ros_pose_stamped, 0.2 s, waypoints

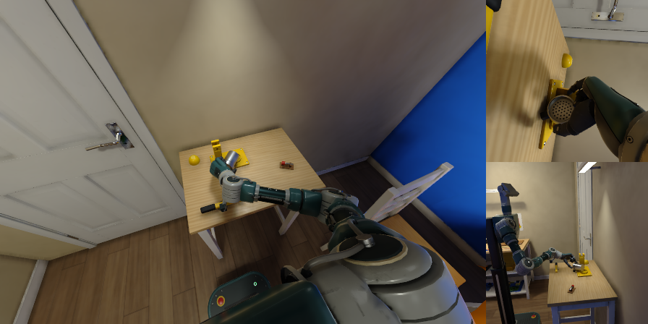R 567 -117 55, 60 -54 -59, 70 71 7, 51, tips 15 2 125, 15 92 126, 7 44 74, -10 40 66, -21 39 59. Camera 123 -31 651, 58 -22 -78, -36 -93 0
pose: {position: {x: 0.5665, y: -0.1173, z: 0.0552}, orientation: {x: 0.351, y: 0.820, z: -0.143, w: 0.430}}
gripper: {position: 0.0512}
thumb: {thumb_x: 0.0155, thumb_y: 0.0019, thumb_z: 0.1246}
index: {index_x: 0.0151, index_y: 0.0921, index_z: 0.1256}
middle: {middle_x: 0.0066, middle_y: 0.0440, middle_z: 0.0743}
ring: {ring_x: -0.0098, ring_y: 0.0399, ring_z: 0.0660}
little: {little_x: -0.0214, little_y: 0.0392, little_z: 0.0593}

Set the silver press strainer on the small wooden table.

pose: {position: {x: 0.5715, y: -0.1219, z: 0.0506}, orientation: {x: 0.351, y: 0.820, z: -0.142, w: 0.430}}
thumb: {thumb_x: 0.0155, thumb_y: 0.0017, thumb_z: 0.1246}
index: {index_x: 0.0151, index_y: 0.0919, index_z: 0.1256}
middle: {middle_x: 0.0066, middle_y: 0.0436, middle_z: 0.0740}
ring: {ring_x: -0.0099, ring_y: 0.0398, ring_z: 0.0660}
little: {little_x: -0.0212, little_y: 0.0392, little_z: 0.0590}
